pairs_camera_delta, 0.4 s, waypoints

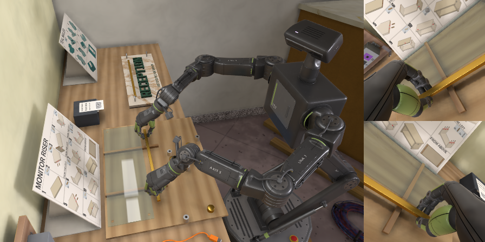R -162 63 1362, -6 77 64, -97 10 -21, 7, tips 15 36 124, 24 58 125, 6 58 125, -10 42 57, -22 42 51. L -93 260 1133, -6 76 64, 97 -10 21, 7, tips 15 -35 124, 24 -57 126, 7 -58 125, -10 -41 57, -21 -40 52. Base. Camera 984, 1 -76 -65

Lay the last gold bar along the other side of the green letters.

R: position x=+1 y=-31 z=-27 grip=-7 thumb thumb_x=+2 thumb_y=+21 thumb_z=-8 index index_x=-2 index_y=-11 index_z=-4 middle middle_x=+0 middle_y=-9 middle_z=-4 ring ring_x=+0 ring_y=+1 ring_z=-1 little little_x=+0 little_y=+0 little_z=+0 | L: position x=+1 y=-30 z=-26 rotation rx=-0.1 ry=+0.3 rz=+0.3 grip=-7 thumb thumb_x=+2 thumb_y=-18 thumb_z=-7 index index_x=-2 index_y=+10 index_z=-4 middle middle_x=-1 middle_y=+8 middle_z=-4 ring ring_x=-1 ring_y=-2 ring_z=-2 little little_x=+0 little_y=+0 little_z=+0 | base forward=+0 left=+0 turn_left=+0.0
